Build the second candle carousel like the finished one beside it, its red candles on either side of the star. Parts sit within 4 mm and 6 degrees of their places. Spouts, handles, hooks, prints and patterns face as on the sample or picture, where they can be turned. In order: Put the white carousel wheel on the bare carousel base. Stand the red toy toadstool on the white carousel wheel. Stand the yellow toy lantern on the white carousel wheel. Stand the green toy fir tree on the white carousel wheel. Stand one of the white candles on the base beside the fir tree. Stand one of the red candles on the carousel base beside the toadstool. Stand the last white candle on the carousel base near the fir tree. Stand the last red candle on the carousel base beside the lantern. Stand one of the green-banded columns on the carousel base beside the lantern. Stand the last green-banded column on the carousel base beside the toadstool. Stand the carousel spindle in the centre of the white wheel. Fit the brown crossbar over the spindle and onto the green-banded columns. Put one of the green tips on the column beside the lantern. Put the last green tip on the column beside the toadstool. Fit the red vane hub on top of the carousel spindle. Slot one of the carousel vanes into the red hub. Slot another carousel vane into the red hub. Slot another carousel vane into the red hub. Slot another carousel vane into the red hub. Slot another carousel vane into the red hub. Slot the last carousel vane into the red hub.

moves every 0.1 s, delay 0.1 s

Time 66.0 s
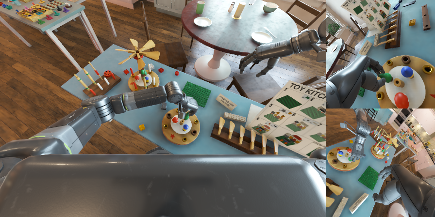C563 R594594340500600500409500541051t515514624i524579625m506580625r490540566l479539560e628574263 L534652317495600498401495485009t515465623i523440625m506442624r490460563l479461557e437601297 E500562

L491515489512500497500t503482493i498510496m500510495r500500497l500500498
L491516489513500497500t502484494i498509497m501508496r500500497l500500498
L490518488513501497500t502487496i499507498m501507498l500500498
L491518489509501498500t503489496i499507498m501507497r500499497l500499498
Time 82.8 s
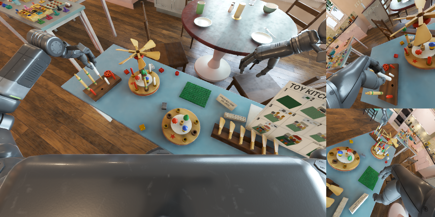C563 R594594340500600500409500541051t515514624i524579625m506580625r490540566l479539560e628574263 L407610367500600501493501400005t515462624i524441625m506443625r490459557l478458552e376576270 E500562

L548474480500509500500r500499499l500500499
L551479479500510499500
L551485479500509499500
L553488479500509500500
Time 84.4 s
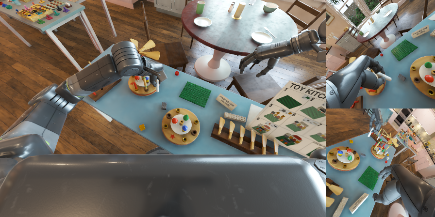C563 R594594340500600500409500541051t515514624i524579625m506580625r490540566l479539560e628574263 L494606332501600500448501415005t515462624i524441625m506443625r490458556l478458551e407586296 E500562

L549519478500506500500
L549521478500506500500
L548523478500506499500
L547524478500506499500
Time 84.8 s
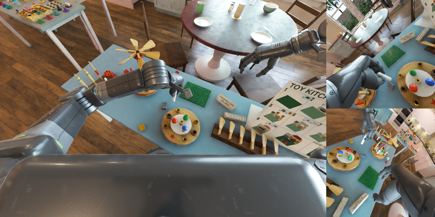C563 R594594340500600500409500541051t515514624i524579625m506580625r490540566l479539560e628574263 L515614324500600500440500420005t515462624i524441625m506443625r490458556l478458551e424592300 E500562

L546527478501506499500e537512498
L544528480501506500500
L543532480500506500500t500487496r499499500
L540535481500505499500
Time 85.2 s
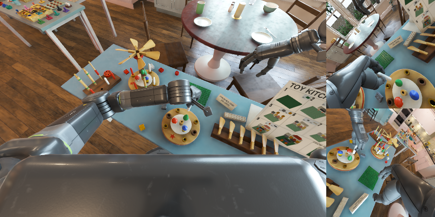C563 R594594340500600500409500541051t515514624i524579625m506580625r490540566l479539560e628574263 L535626316500600500433500425005t515462624i524441625m506443625r490458556l478458551e439598299 E500562

L532536485501504499500
L524535488500504499500e518505493
L513528493500503499500e508497501
L504521498e503497502
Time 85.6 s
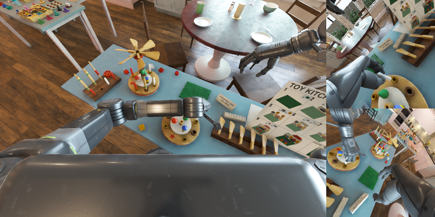C563 R594594340500600500409500541051t515514624i524579625m506580625r490540566l479539560e627574263 L548641310500600500429500430005t515462624i524441625m506443625r490457556l478458551e450603295 E500562

L500513499
L499506500500500500500
L499501499
hold
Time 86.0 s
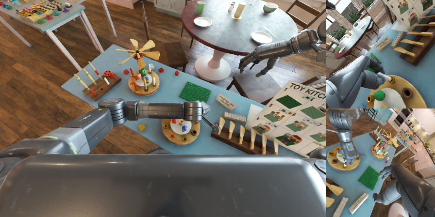C563 R594594340500600500409500541051t515514624i524579625m506580625r490540566l479539560e628574263 L549646310500600500428501430005t515462624i524441625m506443625r490457556l478458551e451602295 E500562

hold
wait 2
L498500498502500499500
L497502497503500499500
L498503497502500499500
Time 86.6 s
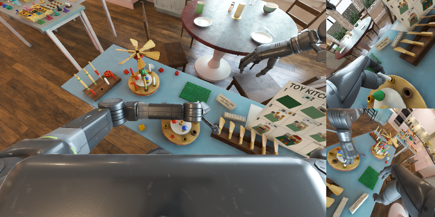C563 R594594340500600500409500541051t515514624i524579625m506580625r490540566l479539560e627574263 L548647309501600502428502430005t515462624i524441625m506443625r490457556l478458551e450603295 E500562

L499502499
L499503500
L499503500
L499503500
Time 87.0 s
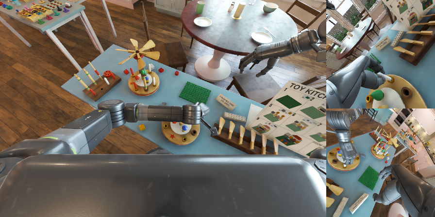C563 R594594340500600500409500541051t515514624i524579625m506580625r490540566l479539560e628574263 L548648309502600503428503430005t515462624i524441625m506443625r490457556l478458551e450604294 E500562

L498503499
L498504499
L498504499
L498505500
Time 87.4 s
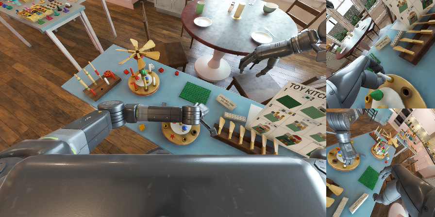C563 R594594340500600500409500541051t515514624i524579625m506580625r490540566l479539560e628574263 L548649309502600503428504430005t514462624i524441625m506443625r490457556l478458551e449604294 E500562

L498505500
hold
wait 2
L498504499
L498506499
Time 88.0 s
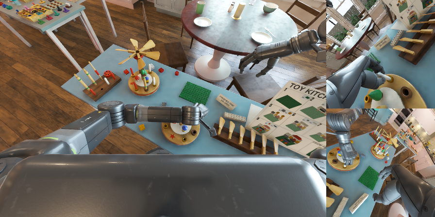C563 R594594340500600500409500541051t515514624i524579625m506580625r490540566l479539560e628574263 L548650309502600503428504430005t514462624i524441624m506443625r490457556l478458551e449604294 E500562

L498507499
L498507500
L498507500
L498507500
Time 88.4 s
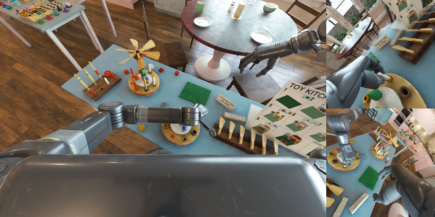C563 R594594340500600500409500541051t515514624i524579625m506580625r490540566l479539560e628574263 L548652309502600503428504430005t514462624i524441624m506443625r490457556l478458551e449605293 E500562

hold
hold
L497505499500500501500t502487495i498507498
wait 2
L498502499t502491497i499506498m500506497
L499500499t501497499i500502499m500502499
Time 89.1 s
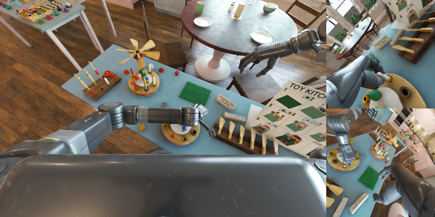C563 R594594340500600500409500541051t515514624i524579625m506580625r490540566l479539560e628574263 L548652309502600504428504431005t514462624i523441625m505443625r490457556l478458551e449605293 E500562

Lt500501500i500499500m500499500
L499500500t500501500i500498500m500499500
Lt500501500i500498500m500498500
Lt500502500i500497500m500497500
Lt500507500i500494500m500494500r500501501l500501501
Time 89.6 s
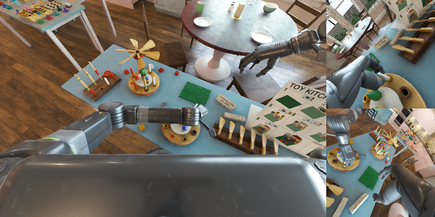C563 R594594340500600500409500541051t515514624i524579625m506580625r490540566l479539560e628574263 L548652309502600503428503430009t514464624i523439625m505441625r490457556l478458551e449605293 E500562

Lt500511500i500490500m500491500r500500503
Li500493500r500501504l501502505
Lt501505500i500498500m501496500r501503504l501501503
L499497499i500501501r500502505l501501506
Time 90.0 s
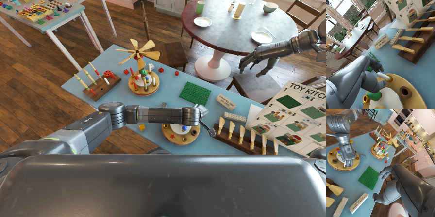C563 R594594340500600500409500541051t515514624i524579625m506580625r490540566l479539560e628574263 L548653309501600503428503430028t514474624i523430625m505432625r490458559l478460553e449605293 E500562

L499487499r500500504
L499475499r500499503e502491508
L496469500r500500502e500488511
L491469502l500500501e496489510
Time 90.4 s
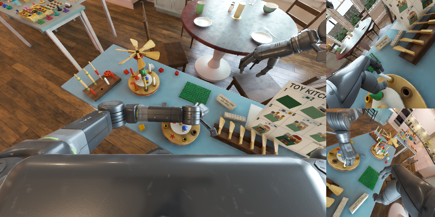C563 R594594340500600500409500541051t515514624i524579625m506580625r490540566l479539560e628574263 L548648309501600504428504430030t515475624i523431626m506431625r490459564l478461559e449604294 E500562

L476473507500499500500r500501501e481490509
L461479512500498500500r500500501e467491508
L450485515500497500500e455491505
L446489516499498500500e451491502
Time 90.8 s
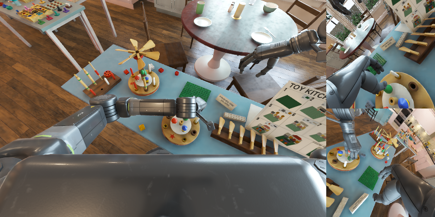C563 R594594340500600500409500541051t515514624i524579625m506580625r490540566l479539560e627574263 L539637312502600504429504429030t515475624i523431626m506431625r490460566l478461559e441599298 E500562

L446491516499498500500e450489498
L446493516499498500500
L445494516500498501500
L444495517500498501500
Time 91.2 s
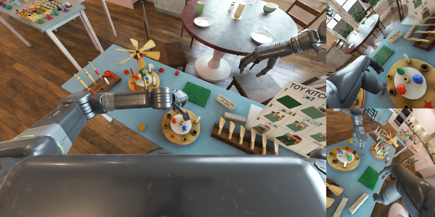C563 R594594340500600500409500541051t515514624i524579625m506580625r490540566l479539560e628574263 L517633319502600503432503427030t515475624i523431626m506431625r490460566l478461559e420595297 E500562

L444496517500498500500
L445496517499497500500e454480482
L445498517e457478481
L445498517500498500500e459478478
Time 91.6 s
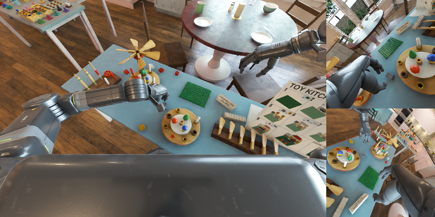C563 R594594340500600500409500541051t515514624i524579625m506580625r490540566l479539560e628574263 L494632326501600502434503425030t515475624i523431626m506431625r490460566l478461559e399588290 E500562

L444499516500498500500e462478475
L444498516500497500500
L444499517
L444501517499498500500
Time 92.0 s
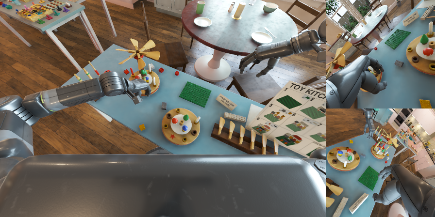C563 R594594340500600500409500541051t515514624i524579625m506580625r490540566l479539560e628574263 L471631333501600502437502423030t515475624i523431626m506431625r490460566l478461559e383579280 E500562

L444501518499497500500
L445501517
L444502517500498501500
L444503517500498501500
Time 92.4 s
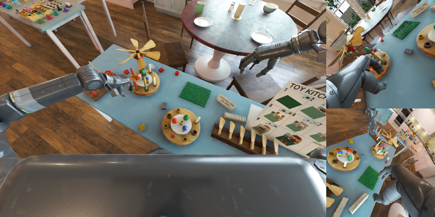C563 R594594340500600500409500541051t515514624i524579625m506580625r490540566l479539560e628574263 L448632340501600501439502421030t515475624i523431626m506431625r490460566l478461559e374571270 E500562

L445503516500497500500
L445504516500497500500
L446505516
L446506517500498500500e498495498
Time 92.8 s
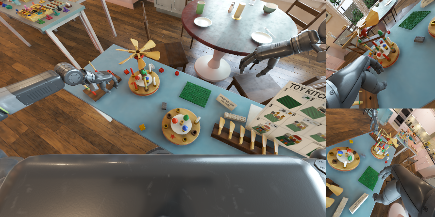C563 R594594340500600500409500541051t515514624i524579625m506580625r490540566l479539560e628574263 L425633347501600501442501418030t515475624i523431626m506431625r490460566l478461559e370567263 E500562

L446506517500498500500
L445508517500498501500
L447510516500498501500
L448513516500498501500
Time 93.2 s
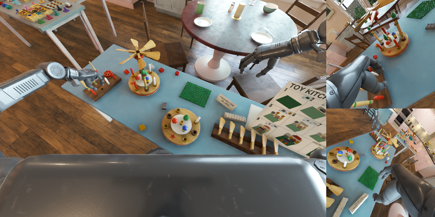C563 R594594340500600500409500541051t515514624i524579625m506580625r490540566l479539560e629574263 L402637354501600501444501417030t515475624i523431626m506431625r490460566l478461559e370566263 E500562

L453516514500498500500
L462518511500498500500
L475518507
L489515503500499501500
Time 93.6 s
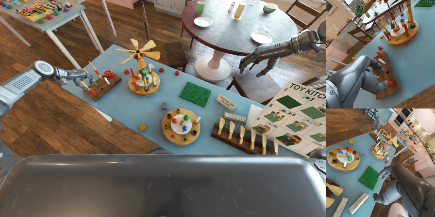C563 R594594340500600500409500541051t515514624i524579625m506580625r490540566l479539560e629574263 L383643360501600500447501415030t515475624i523431626m506431625r490460566l478461559e374572268 E500562

L497511500
L499505500
L500501500
hold
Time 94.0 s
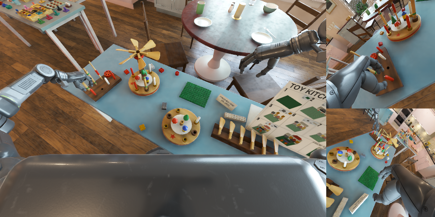C563 R594594340500600500409500541051t515514624i524579625m506580625r490540566l479539560e629574263 L379649361500600500448500415030t515475624i523431626m506431625r490460566l478461559e376575270 E500562

hold
hold
L500499499
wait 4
L501499499
hold
hold
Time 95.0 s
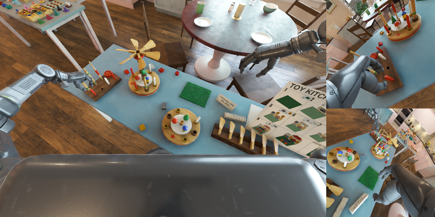C563 R594594340500600500409500541051t515514624i524579625m506580625r490540566l479539560e629574263 L380649361500600500448500415030t515475624i523431626m506431625r490460566l478461559e376575270 E500562

hold
L501508500
L501518500
L501524500
L500522500t500498501i500504500m500502501
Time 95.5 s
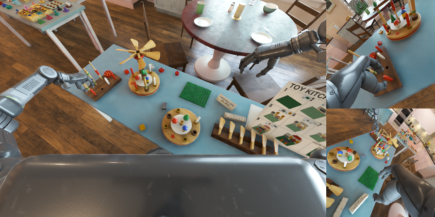C563 R594594340500600500409500541051t515514624i524579625m506580625r490540566l479539560e629574263 L380653361500600500448500415030t515475624i523431626m506431625r490460566l478461559e377577271 E500562

L500515500t500496501i500506500m500504501
L500507499t500495500i500506500m500505500
Lt500494500i500506500m500506500
Lt500494500i500506500m500506500
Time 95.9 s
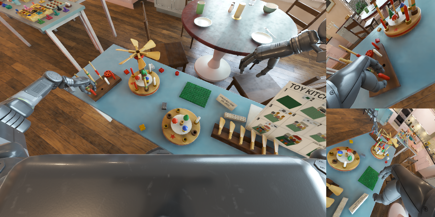C563 R594594340500600500409500541051t515514624i524579625m506580625r490540566l479539560e629574263 L380660361500600500448500415022t515472625i523437626m506435626r490460566l478461559e380581273 E500562

Lt500495500i500506500m500505500
Lt500495500i500506500m500506500
Lt500494500i500507500m500506500
Lt500499499i500501499m500506499
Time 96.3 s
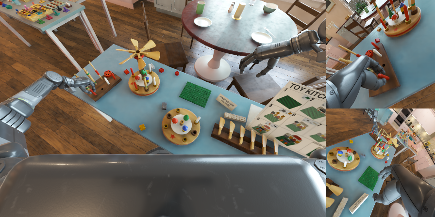C563 R594594340500600500409500541051t515514624i524579625m506580625r490540566l479539560e629574263 L380660361500600500448500415009t515466625i524443626m506442626r490460566l478461559e380581273 E500562

L500500499t500493497i499504498m500502498
Lt501487495i499506497m499503497r500500497l501500498
L500497499t501486496
L500487499t501488497m500504498r500500497l501499497e493489498
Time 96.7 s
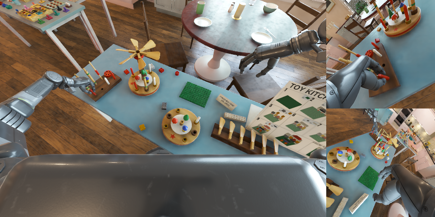C563 R594594340500600500409500541051t515514624i524579625m506580625r490540566l479539560e629574263 L380660361500600500448500415007t515466624i524445626m506443625r490460565l478461559e381581273 E500562

L502475498500501500500m500505498r500500497
L510467494500506500500t502489497i498506498r500500497l501500498
L521465489500511500500r500500497l500500498
L534469483500515500500
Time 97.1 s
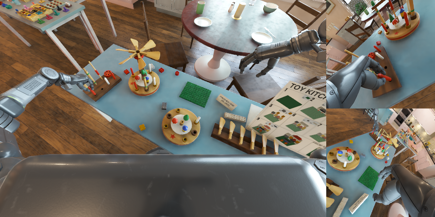C563 R594594340500600500409500541051t515514624i524579625m506580625r490540566l479539560e629574263 L382652361500600500445500417006t515465624i524445626m506443625r490460561l479460556e377576271 E500562

L544475478500518500500t502488496i498508497m500506497r500499497l500500498
L550481475500518500500t502486495m500507497l500499498
L551484474500518500500t502485495i498509497r500499498l500499498
L552488474499518499500m499507497r500499498l500499498
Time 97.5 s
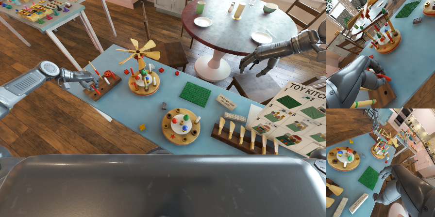C563 R594594340500600500409500541051t515514624i524579625m506580625r490540566l479539560e629574263 L398641353499600501427500432006t515464624i524445626m507443625r490459558l479460553e372570265 E500562

L552490474499518499500e499496501
L553492474500519499500r499499499e501497504
L552493475500518500500
L553494474500519500500
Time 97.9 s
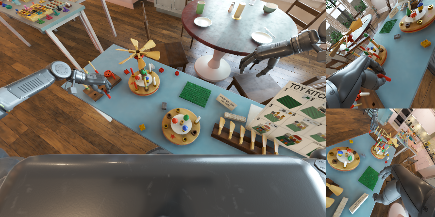C563 R594594340500600500409500541051t515514624i524579625m506580625r490540566l479539560e628574263 L420636342500600500412500453005t515464624i524445626m506443625r490458556l478459551e371568264 E500562

L553495474500518499500
L552496474500518499500
L553497474499518500500
L552498474499518500500e514507522
